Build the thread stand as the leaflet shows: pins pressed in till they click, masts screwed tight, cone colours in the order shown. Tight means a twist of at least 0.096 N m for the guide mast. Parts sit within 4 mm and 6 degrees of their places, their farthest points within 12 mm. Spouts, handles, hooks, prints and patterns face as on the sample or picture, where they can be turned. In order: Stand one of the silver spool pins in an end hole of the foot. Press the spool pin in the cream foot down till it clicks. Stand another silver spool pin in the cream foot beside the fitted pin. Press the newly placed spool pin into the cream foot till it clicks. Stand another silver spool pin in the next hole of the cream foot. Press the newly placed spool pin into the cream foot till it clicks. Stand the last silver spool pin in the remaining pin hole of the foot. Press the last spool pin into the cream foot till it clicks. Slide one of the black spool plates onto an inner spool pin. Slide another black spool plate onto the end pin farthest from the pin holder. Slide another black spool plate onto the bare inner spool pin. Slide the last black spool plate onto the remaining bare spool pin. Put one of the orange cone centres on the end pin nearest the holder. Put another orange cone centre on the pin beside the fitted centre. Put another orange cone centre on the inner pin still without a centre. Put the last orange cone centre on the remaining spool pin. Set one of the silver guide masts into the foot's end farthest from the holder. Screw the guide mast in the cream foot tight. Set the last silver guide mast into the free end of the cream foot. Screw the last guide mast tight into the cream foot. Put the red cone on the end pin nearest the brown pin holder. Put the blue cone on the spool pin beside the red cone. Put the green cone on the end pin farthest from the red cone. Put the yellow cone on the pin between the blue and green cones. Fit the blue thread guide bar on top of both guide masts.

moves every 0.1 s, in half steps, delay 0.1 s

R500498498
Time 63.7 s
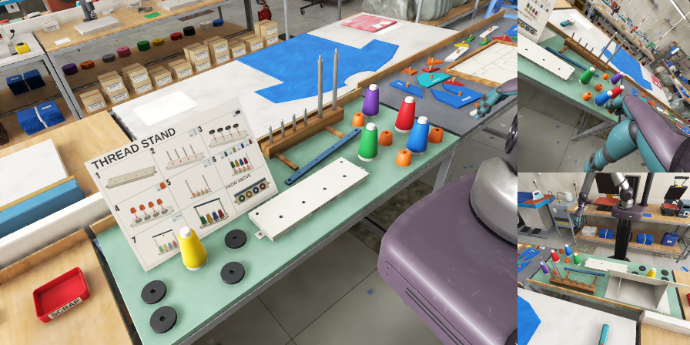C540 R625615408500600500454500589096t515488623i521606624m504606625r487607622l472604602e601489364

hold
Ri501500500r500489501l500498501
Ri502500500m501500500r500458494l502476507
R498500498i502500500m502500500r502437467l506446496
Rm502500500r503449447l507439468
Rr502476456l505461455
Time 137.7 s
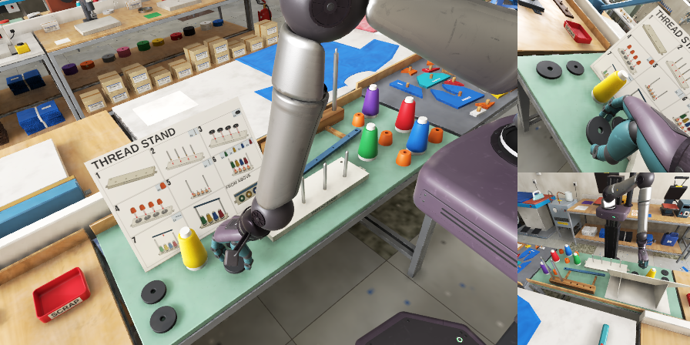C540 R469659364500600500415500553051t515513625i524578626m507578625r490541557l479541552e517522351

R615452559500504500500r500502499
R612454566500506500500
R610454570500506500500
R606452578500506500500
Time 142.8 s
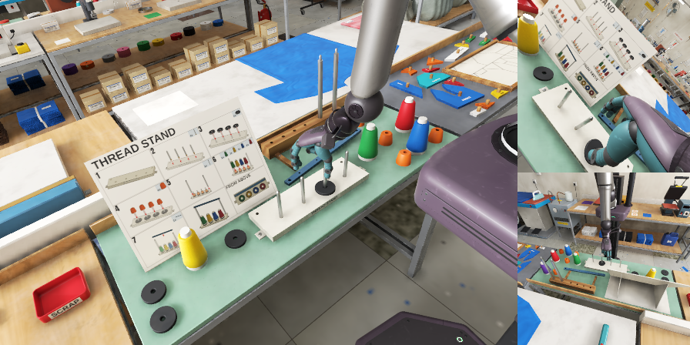C540 R517640413500600501419500558071t515504624i524590626m507590625r490540563l479539557e551501396

R403488412500486500500r500500502
R401488412500486500500l500500501
R403488412500486502500
R403490412500486502500
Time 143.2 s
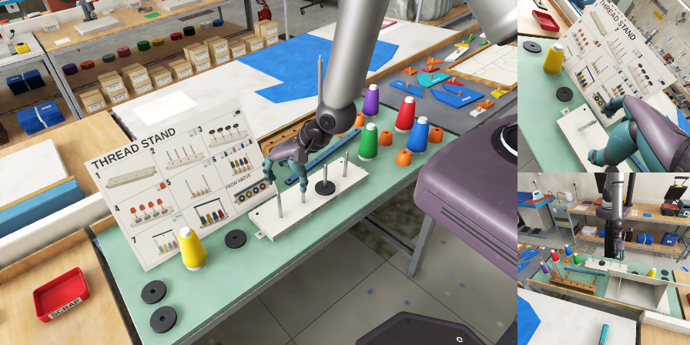C540 R500637398501600500414500551071t515504624i524590626m507590625r490540565l478539559e542499382

R403490412500486502500
R401490412500486500500
R401488412500486500500
R403488412500486500500
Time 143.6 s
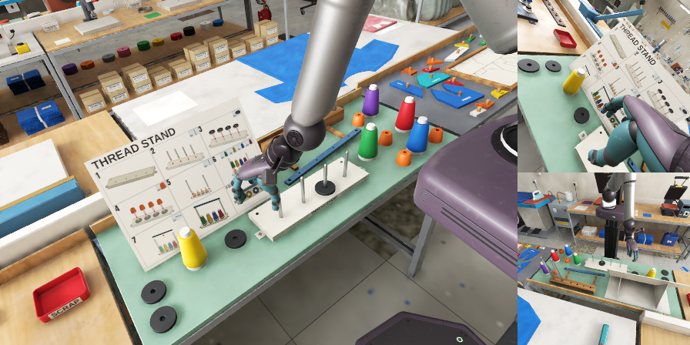C540 R482636383500600500410500544071t515504624i524590626m507590625r490540566l478539559e534500367

R403490412500486502500
R403490412500486502500
R403490412500486502500
R403488412500486500500
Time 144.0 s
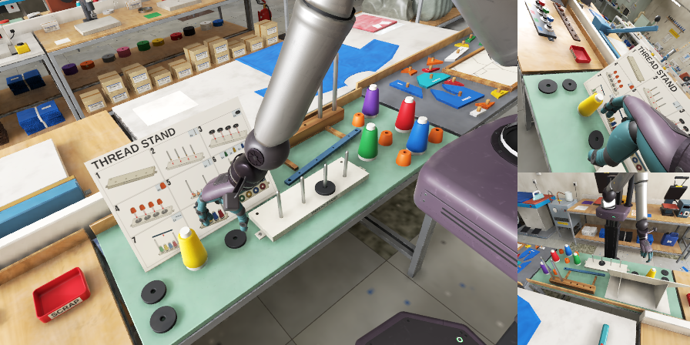C540 R464634368500600500407500536071t515504624i524590626m507590625r490540566l478539559e529503351

R403490412500486500500
R403494412500486500500
R405506414500488502500
R409524417500488502500
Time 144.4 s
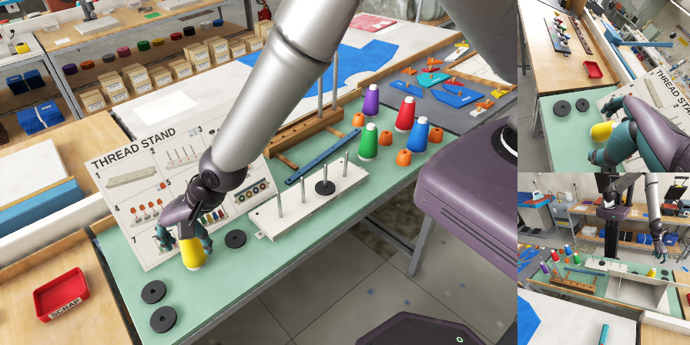C540 R447633352501600500404501528071t515504624i524590626m507590625r490540566l478539559e525510334

R420554427500488502500
R433580440500490502500
R456600461500494502500
R475604479
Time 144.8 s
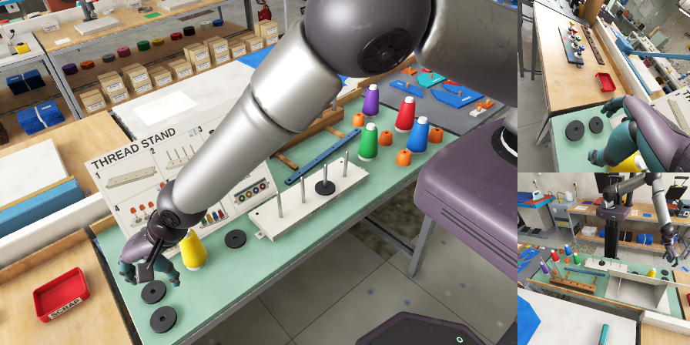C540 R432641339500600500402500521071t515504624i524590626m507590625r490540566l478539559e519525323

R492586492
R500560498
R502530500
R502512502
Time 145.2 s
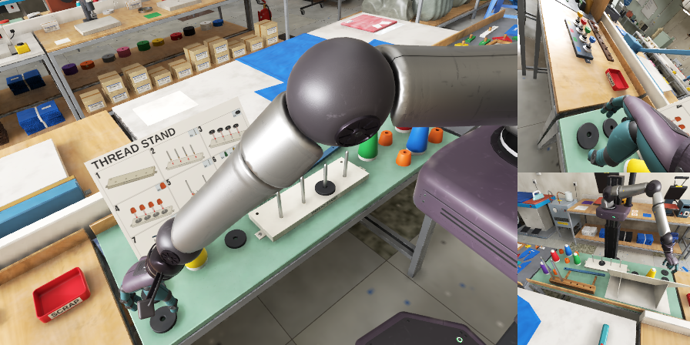C540 R428656336500600500402500520071t515504624i524590626m507590625r490540566l478539559e515540322

R502502500
hold
hold
R504512500500498500500
R504526500
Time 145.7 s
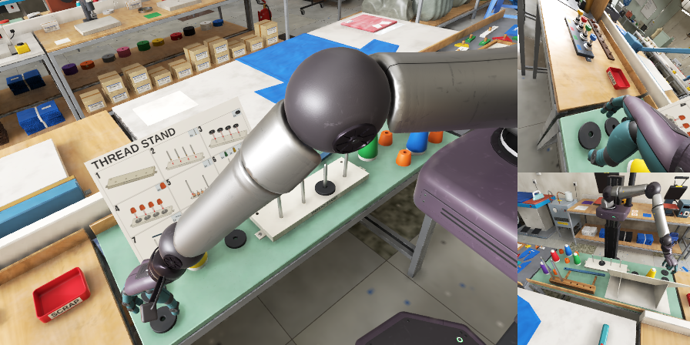C540 R428658336500600500402500520071t515504624i524590626m507590625r490540566l478539559e515541322

R504542502
R502548500
R502546500
R502536500
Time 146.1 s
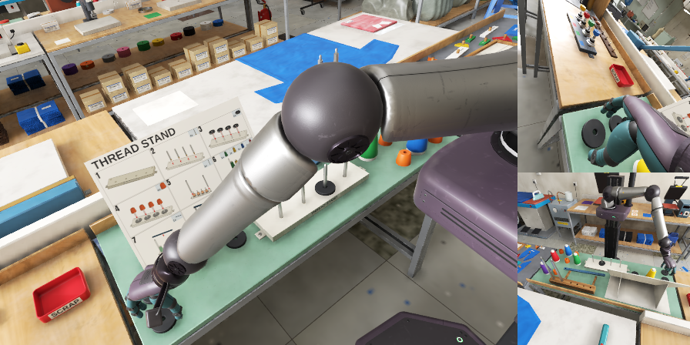C540 R428664336500600500402500519071t515504624i524590626m507590625r490540566l478539559e514546323

R502520500
hold
R504500500
hold
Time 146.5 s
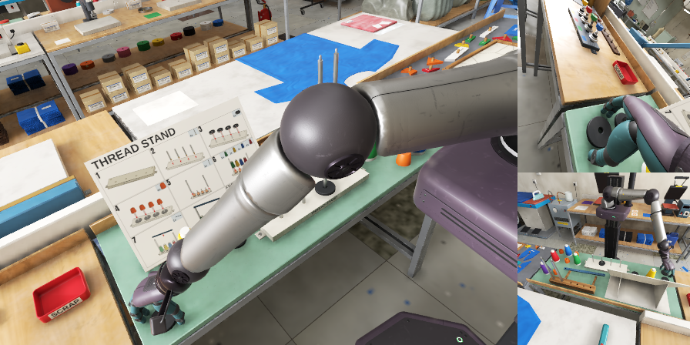C540 R428669336500600500402500519071t515504624i524590626m507590625r490540566l478539559e513551323

hold
Rt500506500i500496500m500495500
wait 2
Rt500505500i500496500m500495500
Rt500505500i500496500m500495500
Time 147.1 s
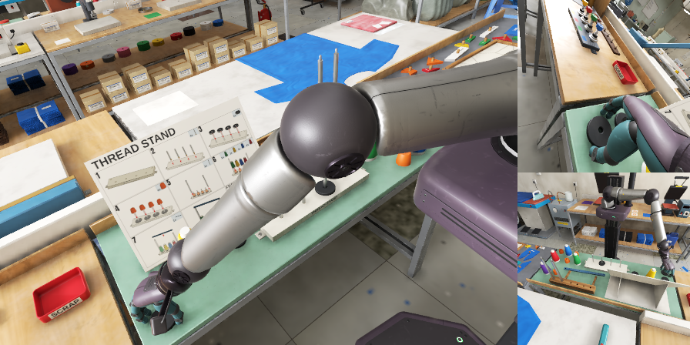C540 R428669336500600500402500519062t515510624i524586626m507586625r490540566l478539559e513550324

Ri500496500m500495500
Rt500504500i500495500m500495500
Rt500499500i500495500m500498500
Ri500495500m499500500
Rt500503500i499499500m500499500
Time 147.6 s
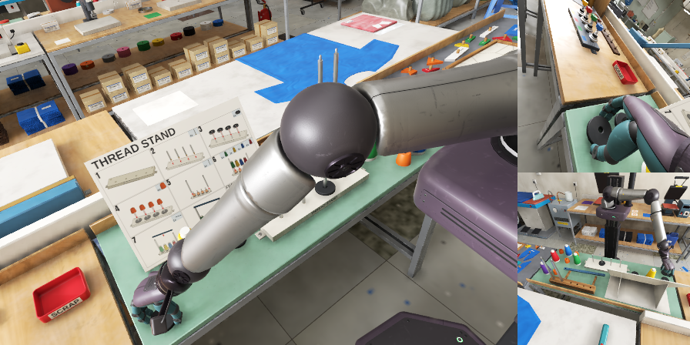C540 R428669336500600500402500519054t515512624i524580626m507581625r490540566l478539559e513550324

Rt500509499i499498499m500496499r500500499l501501499
Rt501514499i499496499m500494499r500500497l501500497
Rt501514499i499494500m500494499
Ri500493500m500493499r500500497l501500497
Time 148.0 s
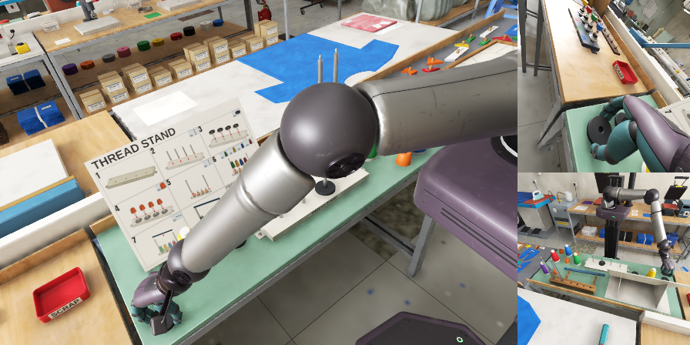C540 R428669336500600500402500519051t515514624i524580625m506581625r490540564l479539558e513550324

Rt501513498r500500497l501501497
hold
Ri499493499m500493499r500500497l500500498
Rr500500497l500500498
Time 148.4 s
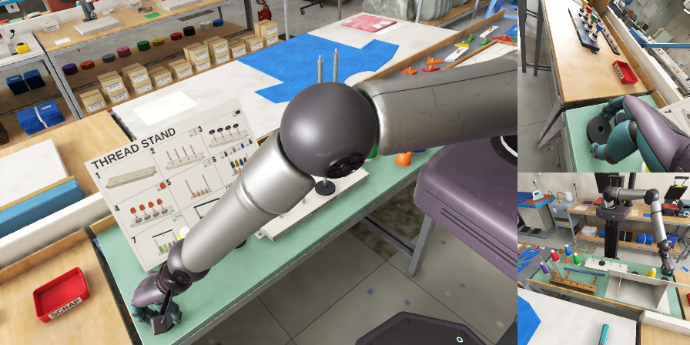C540 R428669336500600500402500519051t515515624i524580626m506580625r491540561l480540554e513550324

R502496500
R502484500
R504464502r499501498l500501499
R508432506
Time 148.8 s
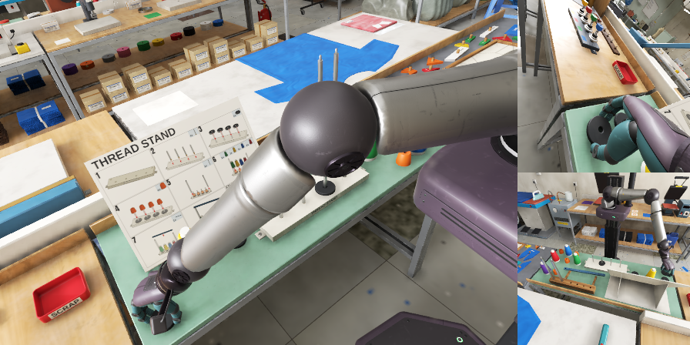C540 R428668336500600500402500519051t515514624i524579625m506580625r491540558l479540553e513550324

R517408515
R534396532500502500500r500502499l500501499
R553402549
R570418566500504498500
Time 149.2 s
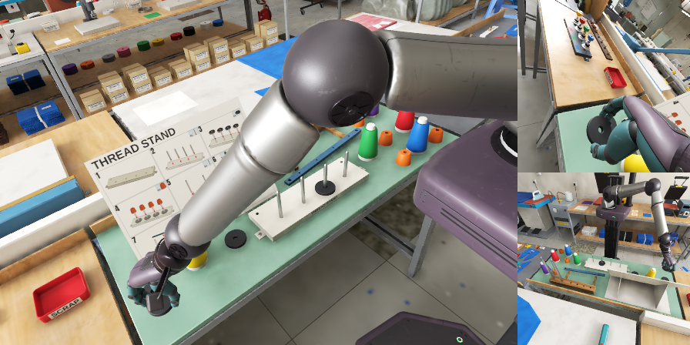C540 R431653340500600500402500520051t515514624i524579625m506580625r490542556l478541551e515536326

R584438577500504498500
R591454583500504498500
R593464587500504500500
R595468588500504500500
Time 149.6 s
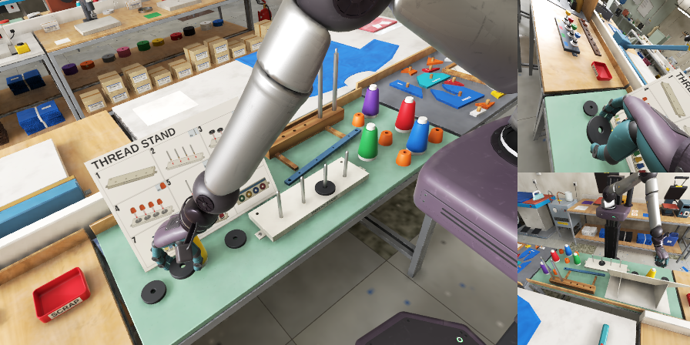C540 R446643353500600500402500522051t515514624i524579625m506580625r490543556l478542551e519518340

R595470590500504500500
R595468588500506500500
R595468588
R595468588500504500500
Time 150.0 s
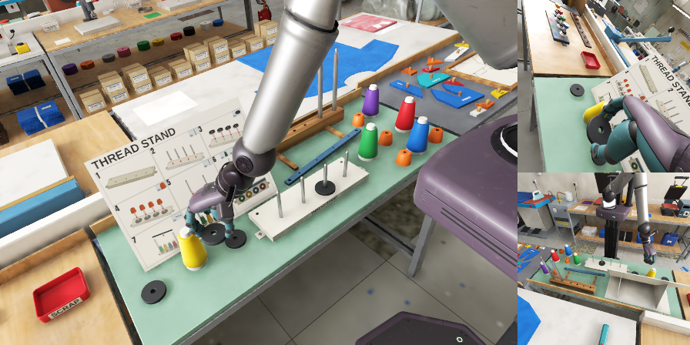C540 R462637369500600500403500525051t515514624i524579625m506580625r490543556l478542551e526507359

R595468588500504500500
R595470588498506498500
R593470587
R595470588500504498500
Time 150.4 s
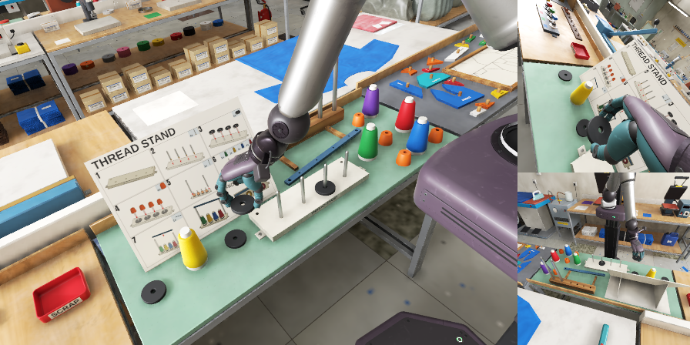C540 R478632384500600500404500528051t515514624i524579625m506580625r490543556l478542551e538500375

R593476587500504500500
R580506573500504500500
R561538556500504500500
R536554530
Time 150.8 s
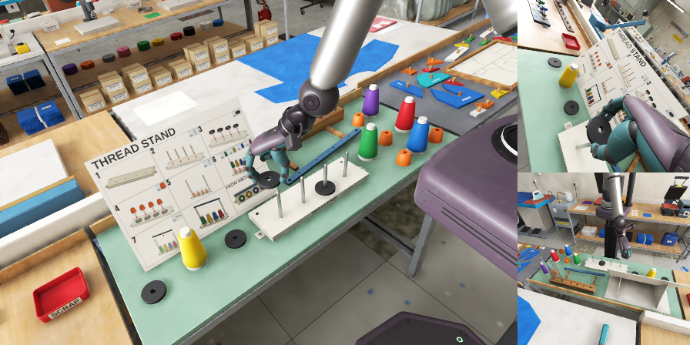C540 R493630398500600500405500530051t515514624i524579625m506580625r490543556l478542551e551496389

R515548513e492542542
R506530502e493528524
Re497514512
hold
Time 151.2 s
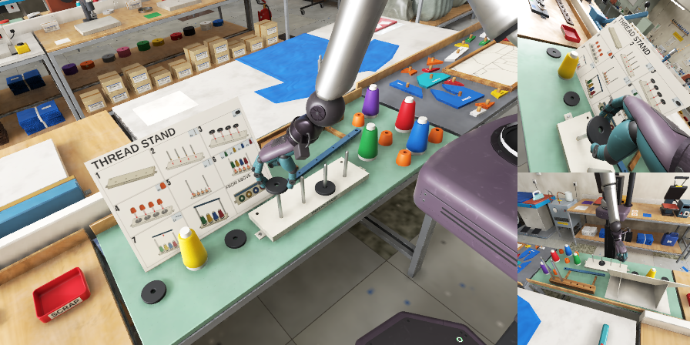C540 R496638401500600500405500530051t515514624i524579625m506580625r490543556l478542551e551502397

hold
hold
R504510498
R504520496
R504530496
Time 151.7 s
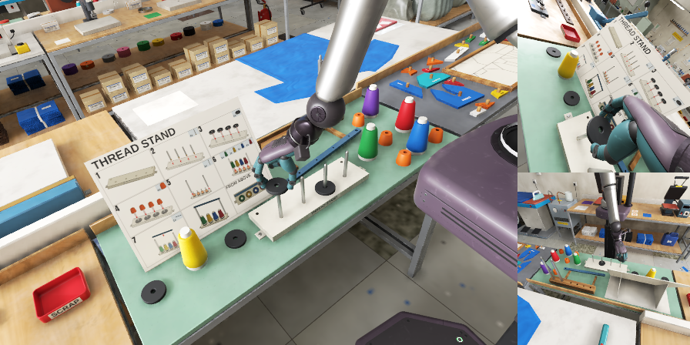C540 R496639401500600500405500531051t515514624i524579625m506580625r490543556l478542551e551503398

R504534496
R504544496
R504554496
R504570496
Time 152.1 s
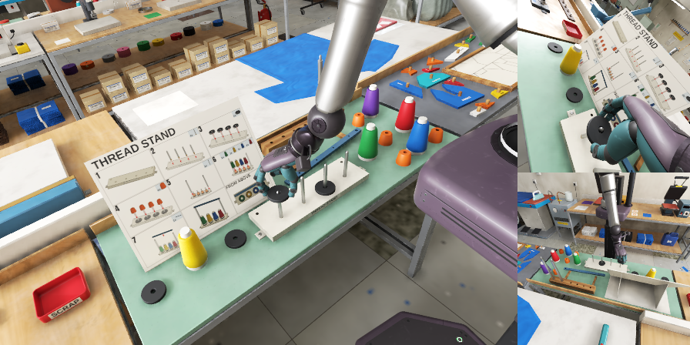C540 R496646401500600500405500531051t515514624i524579625m506580625r490543556l478542551e548508400

R504580496
R504574496
R504560496
R504542496
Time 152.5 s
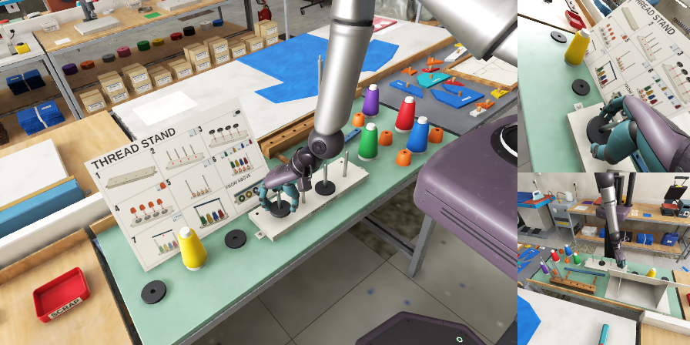C540 R496659400501600500405500531051t515514624i524579625m506580625r490543556l478542551e542520404

R504530498
R504518498
hold
hold
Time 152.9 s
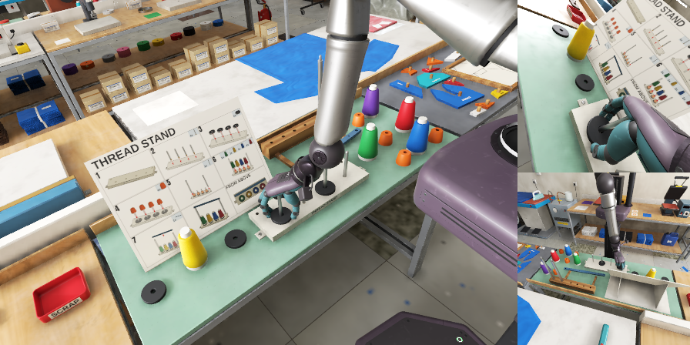C540 R496664400500600500405500530050t515514624i524579625m506580625r490543556l478542551e540527406

hold
R502498498t500507500i500497500m500497500
Rt500501500i500500501m500499500
R502496498t500498500i500502500m500502500
R502494500t500496500i500504500m500504500
R502482500t500490500i500510500m500510500r500499502l500499501
R502462500i500508500r500497503l501497503
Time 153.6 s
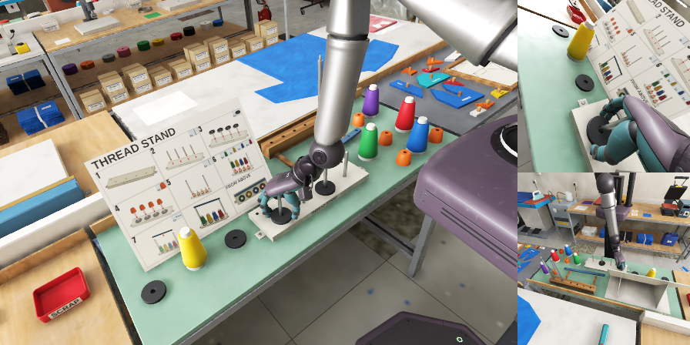C540 R496664400500600500405500531057t515511624i524583626m506583625r490543556l478542551e540527406

R498432498t500495500m500505500r500498506l500498505
R492408494r500499504l500499503
R479390485m500499500r500500503l500500502
R465386474r500500502l500501503
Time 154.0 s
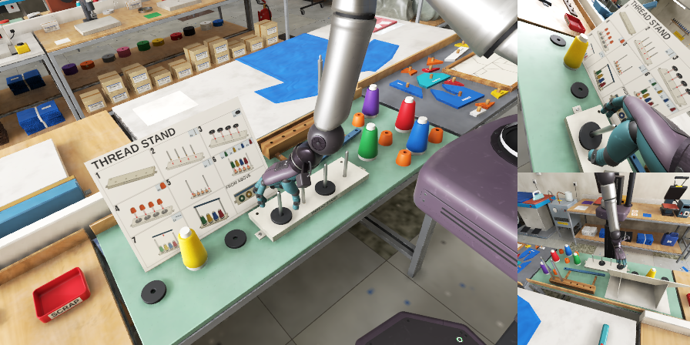C540 R495652400500600500405500531071t515504624i524590626m506590626r490540562l478539555e543517403

R442396463500502500500r500500502
R425412452r500500502
R407436443r500500502l501500501
R397456436498502500500r500500502
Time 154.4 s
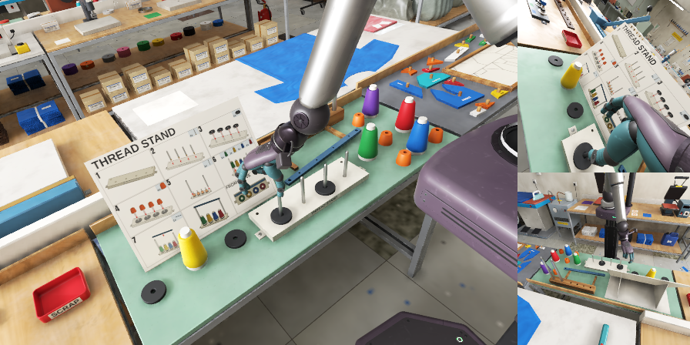C540 R485635393500600500405500532071t515504624i524590626m506590626r490540564l478540558e544502389

R392476434
R390486432500504502500l500499501
R390494432
R392498430502504502500
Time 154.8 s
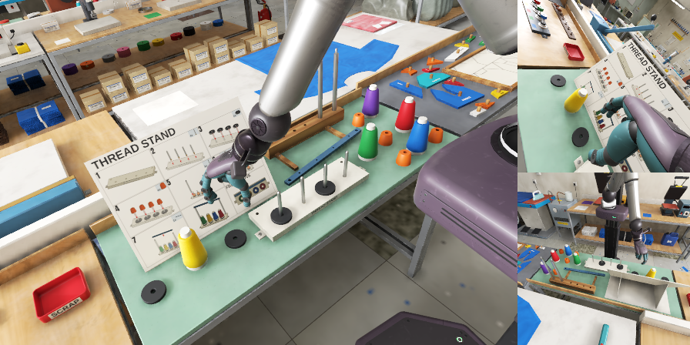C540 R466631382500600500406500533071t515504624i524590626m506590626r490540566l479539559e535501370

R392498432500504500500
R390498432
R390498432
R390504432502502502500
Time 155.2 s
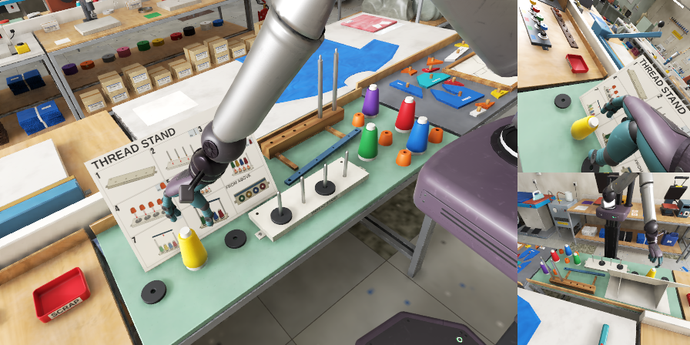C540 R446631370501600499406501535071t515504624i524590626m506590626r490540566l478539559e525508348

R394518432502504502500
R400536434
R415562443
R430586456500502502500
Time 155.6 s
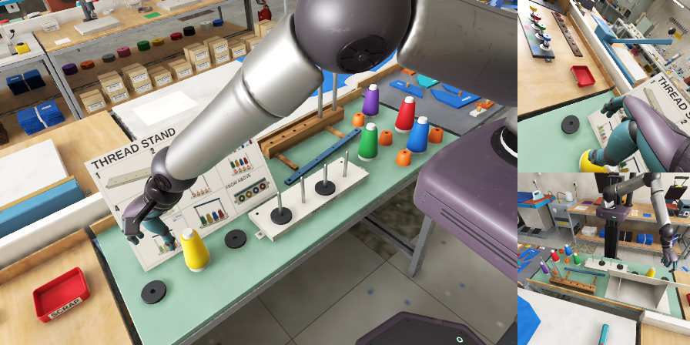C540 R427635358500600500407500537071t515504624i524590626m506590626r490540566l478539559e518524329

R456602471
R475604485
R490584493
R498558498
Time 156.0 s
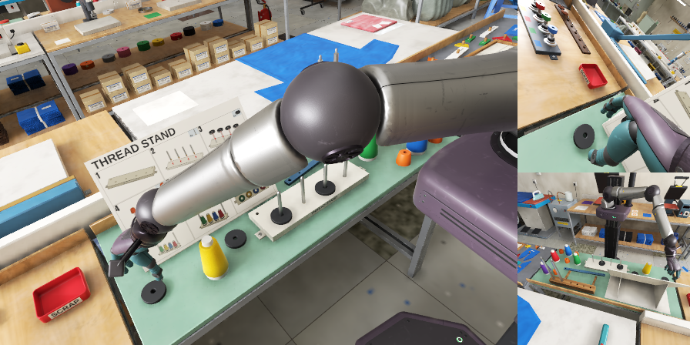C540 R419652353500600500407500537071t515504624i524590626m506590626r490540566l478539559e514545324

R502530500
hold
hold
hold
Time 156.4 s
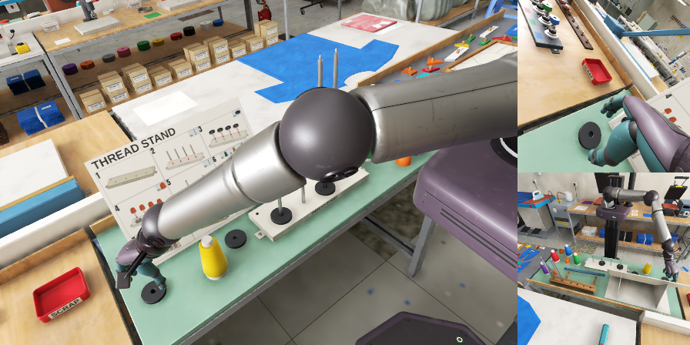C540 R419658353500600500407500537071t515504624i524590626m506590626r490540566l478539559e513552324

hold
R508498502500496500500
R516498507500490500500
R527498514500480500500
R537500518500472500500
R545500521500466500500
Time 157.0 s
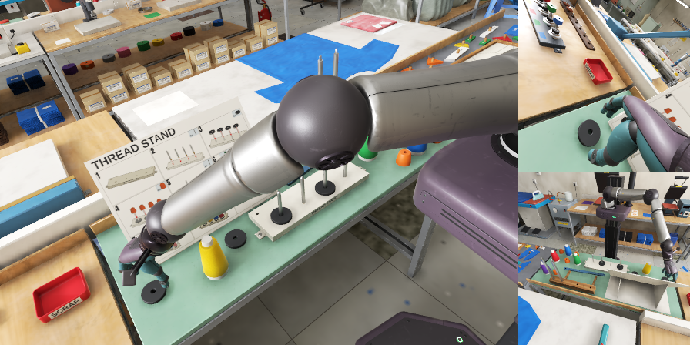C540 R420658354500600500405500533071t515504624i524590626m506590626r490540566l478539559e512549328

R547502519500462500500
R539516514500466500500
R530534510500476500500
R518544503500486500500
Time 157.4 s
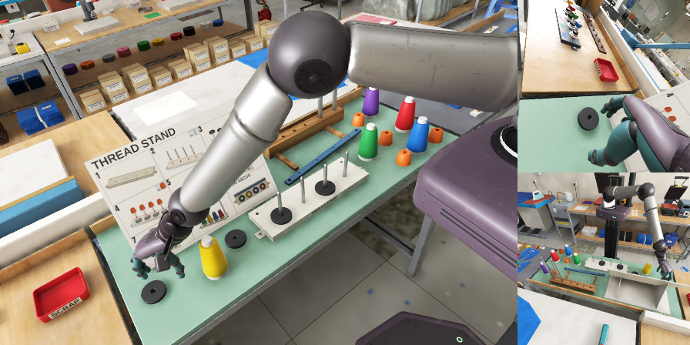C540 R428659358500600500401500512071t515504624i524590626m506590626r490540566l478539559e511539350

R512540501
R510528499
R512520501
R512514499
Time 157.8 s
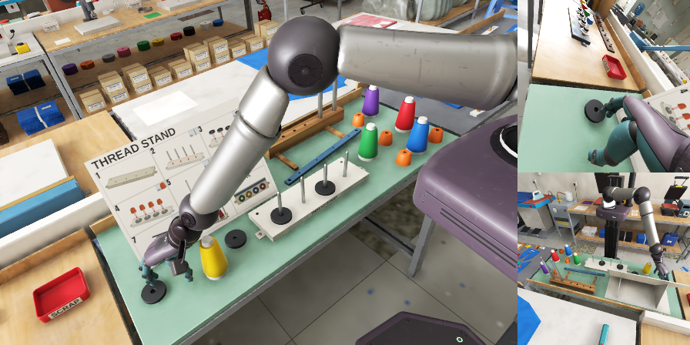C540 R430666358500600500400500506071t515504624i524590626m506590626r490540566l478539559e511544357

R514514499
R514514499
Ri500499500
Rm500498501
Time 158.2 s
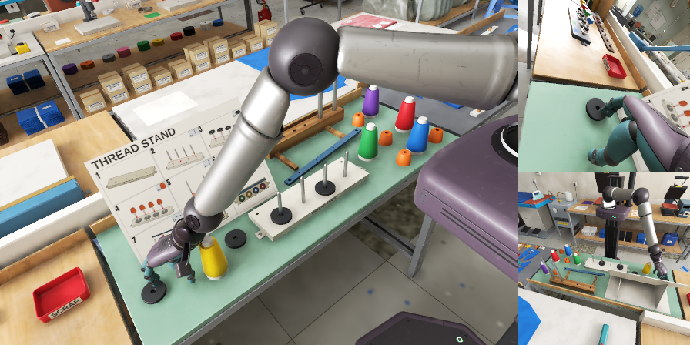C540 R431667358498600500400498506072t515504624i524591626m506591625r490540566l478539559e511545359

Ri499497500m500497501
hold
R510510499
R510500499i500497500m500496501
R510484499
R508456498
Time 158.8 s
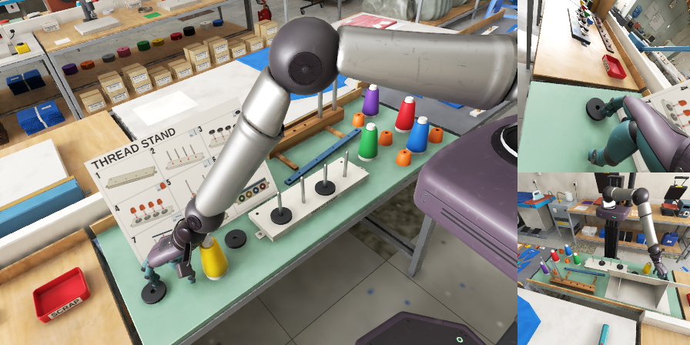C540 R431667358498600500400498506071t515504624i523589625m506591625r490540566l478539559e511544359

R498426498i500501500
R471416488500498498500m500501500
R445428479500496498500
R433464472i500501500m500502500
